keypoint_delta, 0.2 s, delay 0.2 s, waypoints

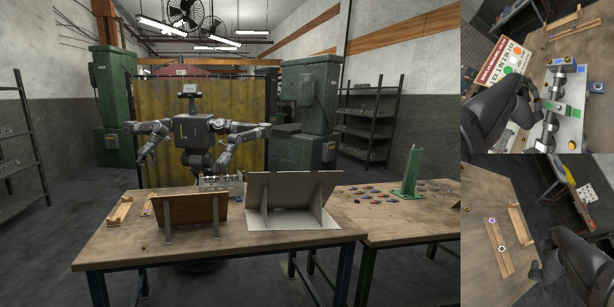R -480 387 1191, -8 99 7, -67 0 -74, 18, tips 17 24 107, 17 70 108, 6 43 74, -10 40 66, -22 39 60. L -58 446 1188, -1 100 0, 66 0 75, 2, tips 16 -34 107, 20 -57 108, 6 -45 69, -10 -42 61, -21 -40 56. Base. Camera 590, 0 26 97, 100 1 0

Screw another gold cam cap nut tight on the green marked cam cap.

R500500500503500503498500496t500500500i500500500m500500498r500499499l500499499 L500501499497500498503500505t497489496i502509496m500500500r500500501l501500499 B500500500
